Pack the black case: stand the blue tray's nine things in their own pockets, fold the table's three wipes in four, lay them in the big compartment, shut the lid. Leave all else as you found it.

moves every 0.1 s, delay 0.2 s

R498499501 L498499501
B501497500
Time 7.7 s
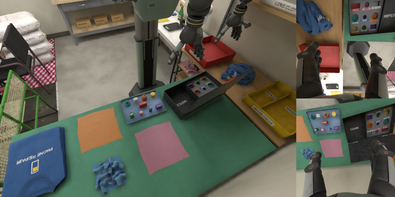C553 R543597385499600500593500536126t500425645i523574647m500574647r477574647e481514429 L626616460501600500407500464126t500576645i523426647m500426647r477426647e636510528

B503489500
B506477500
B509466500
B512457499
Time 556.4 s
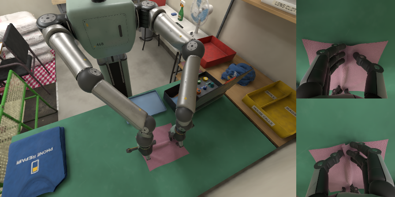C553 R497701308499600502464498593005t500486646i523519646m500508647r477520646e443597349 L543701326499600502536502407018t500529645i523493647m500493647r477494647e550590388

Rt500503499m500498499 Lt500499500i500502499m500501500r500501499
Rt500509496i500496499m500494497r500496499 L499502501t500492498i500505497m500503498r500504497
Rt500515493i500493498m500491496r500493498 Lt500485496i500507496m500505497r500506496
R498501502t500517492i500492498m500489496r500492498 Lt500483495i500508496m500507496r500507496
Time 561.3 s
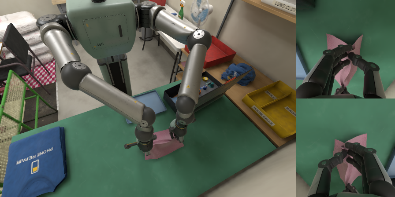C553 R497684308500600502464498593000t500495644i523507644m500511650r477507644e437585343 L540683326500600502536502407000t500515643i523507643m500498647r477507643e554580391

R489479497499500500500 L489479497499500500500
R486481497 L487481496
R484484495 L485484496
R483487494499500500500 L483487493499500500500
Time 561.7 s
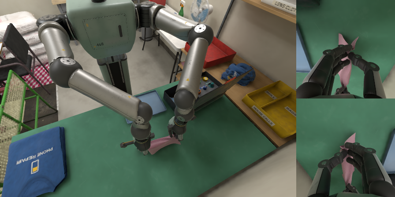C553 R493675307500600501464499593000t500495644i523507644m500511650r477507644e433578340 L537674325500600501536501407000t500515643i523507643m500498647r477507643e554574391

R482491493 L482491492498500499500
R480495492499500499500 L481495492
R478497491499500499500 L479497492
R478499491499500500500 L478499491499500500500
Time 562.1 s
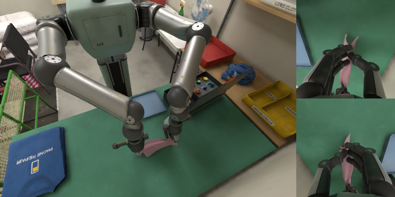C553 R485670303500600499464501593000t500495644i523507644m500511650r477507644e423573336 L529669321500600499536499407000t500515643i523507643m500498647r477507643e550572387

R478499490498500500500 L478499490498500499500
R479500491 L479499491498500499500
R479499491499500499500 L479499491
R480499492 L480499492498500500500
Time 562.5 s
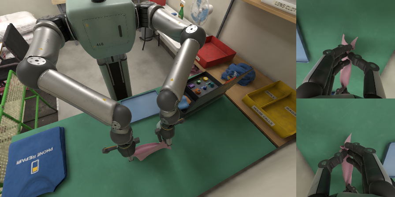C553 R477670298501600498464503593000t500495644i523507644m500511650r477507644e416572333 L521669316501600497536497407000t500515642i523507643m500498647r477507643e545572384

R482499493499500500500 L482499493
R487499495 L487499495
R492499497499500500500 L492499497499500500500
R495499499
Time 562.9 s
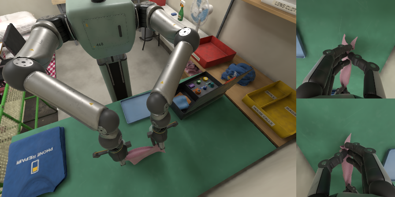C553 R469670294501600496464504593000t500495644i523507644m500511650r477507644e408571331 L513669312501600496536496407000t500515642i523507643m500498647r477507643e538573380

L499499501
hold
hold
hold
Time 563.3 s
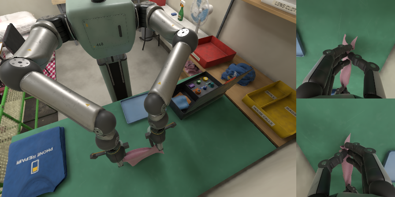C553 R468670293502600496464504593000t500495644i523507644m500511650r477507644e406571331 L511669311501600495536495407000t500515642i523507643m500498647r477507643e537574380

hold
R501499501 L501499502
R502499501
L501499502
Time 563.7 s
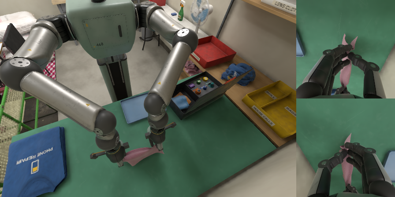C553 R468670293502600496464505593000t500495644i523507644m500511650r477507644e407571331 L512669311501600495536495407000t500515642i523507643m500498647r477507643e537574380

hold
hold
hold
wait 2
R499504503499500499500 L500504503500500499500
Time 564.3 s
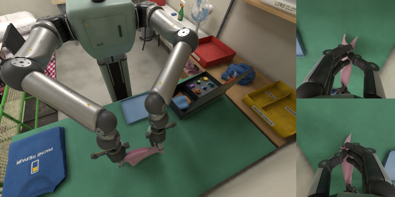C553 R468670293502600496464504593000t500495644i523507644m500511650r477507644e407571331 L512669311501600495536495407000t500515642i523507643m500498647r477507643e537574380

R498509504 L499509504499500499500e498502499
R496512506498500499500e497504499 L498513507e500504500
R495514509e495505499 L498513509498500499500e504508501
R495512513497500499500 L496512513497500499500
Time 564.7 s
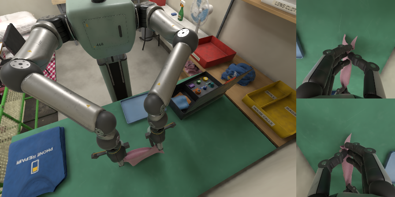C553 R468673294503600494464506593000t500495644i523507644m500511650r477507644e405572331 L512673312502600494536494407000t500515642i523507643m500498647r477507643e537574380

R494510517497500499500 L495510517497500499500
R494508518497500499500 L495508518497500499500
R494509518497500499500 L495508518497500499500
R494509516497500499500 L495509518497500499500
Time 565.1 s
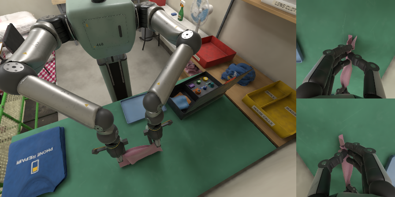C553 R465678299504599491464510593000t500495644i523507644m500511650r477507644e401574330 L510677317504599491536490407000t500515642i523507643m500498647r477507643e541576382

R494510516497500499500 L495511517497500499500
R494511516497500499500 L495512517497500499500
R494512517497500499500 L495511517497500499500
R494512517497500499500 L495511516497500499500
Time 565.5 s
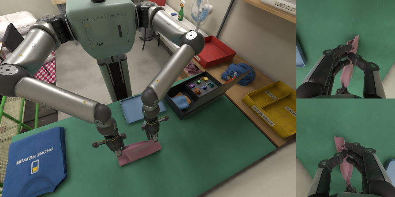C553 R463683306506599486464515592000t500495644i523507644m500511650r477507644e395576329 L507682324506599486536485408000t500515642i523507643m500498647r477507643e546578384

R494511516497500499500 L495512516497500499500
R494511515497500499500 L495512516497500499500
R494512516497500499500 L495511516497500499500
R495512516497500499500 L494511516497501499500
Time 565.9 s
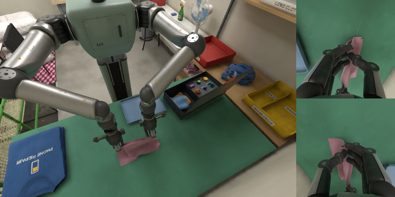C553 R460688312507598481465520591000t500495644i523507644m500511650r477507644e392579329 L505687331508598482535480409000t500515642i523507643m500498647r477507643e548582386

R495511516497500499500 L494511516
R494512516498500499500 L495511516498500499500
R494511516498500499500 L495511516497500499500e499506500
R495510515498500499500 L495510515
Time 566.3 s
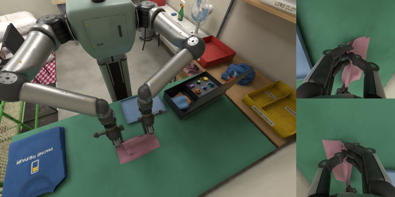C553 R458693319509597477465524590000t500495644i523507644m500511650r477507644e389583329 L502692337509597478534476409000t500515642i523507643m500498647r477507643e549585387

R495509513498500499500 L495509514499500500500
R497507510 L496507510498500500500
R498504507499500500500 L498503507
R499501505 L499501505
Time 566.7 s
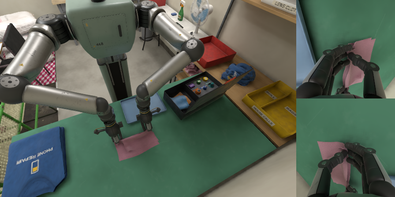C553 R455698324510596475465527590000t500495644i523507644m500511650r477507644e388586329 L500697343510596475534473410000t500515642i523507643m500498647r477507643e549588387

L500500502
hold
hold
hold
Rt500505497i500504501m500489495r500503501 Lt500496499i500493502m500503498r500493502
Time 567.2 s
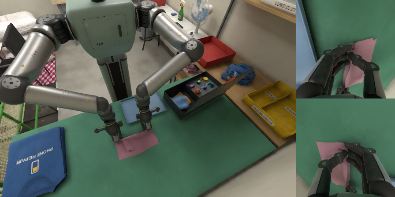C553 R455699326510596474465528590000t500495644i523507644m500511650r477507644e388587329 L500698344510596474534472410000t500515642i523507643m500498647r477507643e550589387

R500500501501500500500t500492500i500510502m500501497r500510502 L500499502501499500500t500503501i500486502m500490499r500485503
R499500502t500482501i500515502m500510497r500514502 Lt500508502i500473503m500480500r500473503
R499499502501500501500t500480501m500512497r500512502e504496499 L499499502501500500500t500510503m500482499
Re504497499 Lt500507502m500486500r500484501
R500499502t500492500m500505499 L499499501501500500500i500492501m500494500r500492501
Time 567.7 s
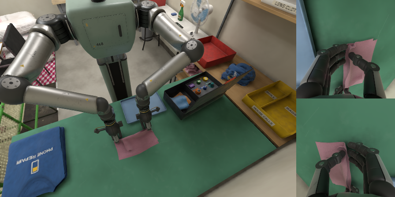C553 R455699326510596475465527590010t500487644i523517646m500514647r477517646e388587329 L500698345510596475535473410014t500518643i523491646m500487647r477490646e549589387

R500500502501500500500t500497500m500502500 Li500496500
R500499502 L500499502501500501500
R499499502501500501500 L500500502r500499500
hold
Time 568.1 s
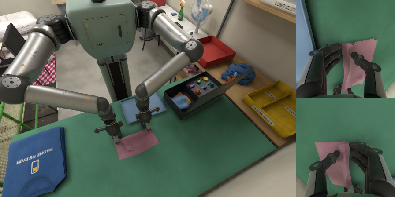C553 R455699326510597477465525590028t500476645i523522646m500522646r477522647e389586329 L499698345510597477535475410027t500523645i523479647m500478647r477479647e549589387

R500499501501500500500 L499500502501500500500
R500499502501500500500
R499500502 L499499502501500500500
R499500502501500501500
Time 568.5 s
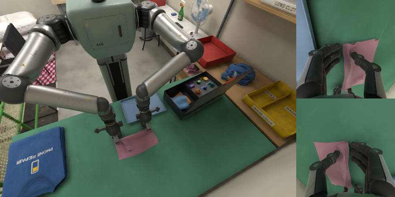C553 R455699327509597478465524591029t500476645i523522646m500522646r477522647e389586329 L499698345509597478535476409028t500523645i523478647m500478647r477478647e549589387

L500499502501500500500
R500499501501500500500
R500499501501500500500 L500499501501500501500
R499499502 L500499502
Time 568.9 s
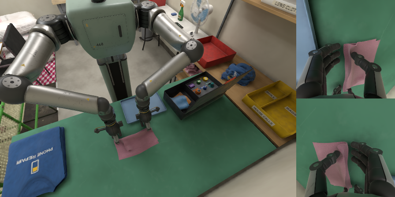C553 R454699327508597479465522591029t500476645i523522646m500522646r477522647e389586329 L499698346509597480535478409028t500523645i523478647m500478647r477478647e549589387

R499499502501500500500
R500499502501500501500 L499500502501499500500
L499500502
R500499501501500500500 L500499502501500500500
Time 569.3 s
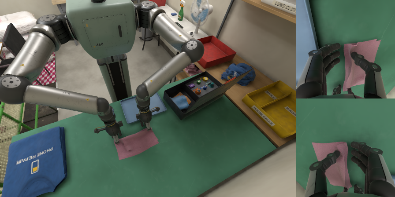C553 R454699327508598481465521591029t500476645i523522646m500522646r477522647e389586329 L499698346508598481535479409028t500523645i523478647m500478647r477478647e550589387

hold
hold
R499500502
hold
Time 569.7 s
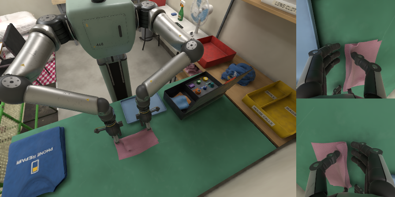C553 R454699328507598482464519591029t500476645i523522646m500522646r477522647e389586329 L499698346508598482536480409028t500523645i523478647m500478647r477478647e549589387

hold
R500499501
hold
L499499502501500501500
R499498503501500501500 L499499503
R499498506503500501500 L498499505502500501500
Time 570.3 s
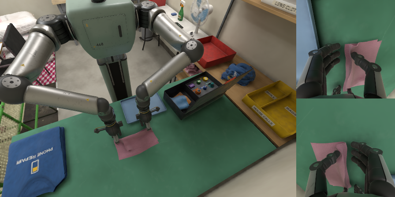C553 R454699328507598482464519591029t500476645i523522646m500522646r477522647e389586329 L499698346508598482536481409028t500523645i523478647m500478647r477478647e549589387

R498497508504500501500 L497498508504500502500
R497495509504500502500 L497496509504501502500
R498493509504500502500 L497494509504501502500
R499491507504500502500 L498491508504500502500
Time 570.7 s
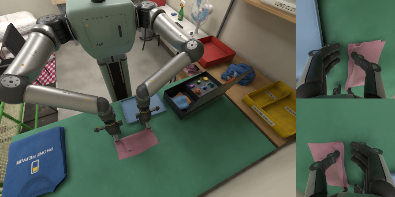C553 R453698331505599487464514592029t500476645i523522646m500522646r477522647e389586329 L498697349505599487536486408028t500523645i523478647m500478647r477478647e550589388

R499488505503500501500 L499489505504500501500
R499487503503500501500 L499487503503500501500
R500487500503500501500 L499487500503500501500
R501488497502500501500 L501487497503500501500
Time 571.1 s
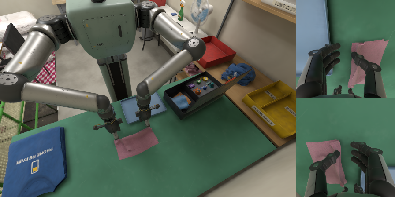C553 R452694333503600492464508593029t500476645i523522646m500522646r477522647e389583329 L497693351502600492536492407028t500523645i523478647m500478647r477478647e551586388

R502489494502500501500 L502489494
R503489492 L503490492501500500500
R503489491501500500500 L504489491502500500500e497491498
R503490491502500500500 L504489491e497491498
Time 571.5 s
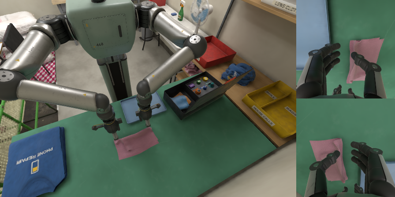C553 R453689331501600495464505593029t500476645i523522646m500522646r477522647e389581329 L498689349501600495536495407028t500523645i523478647m500478647r477478647e551584388

R503490491502500501500 L503490491501500501500e498492498
R504489491 L503490491501500501500e498494498
R504489491501500500500 L504489491502500500500e497496497
R503490492501500500500 L503490492502500500500e496497497
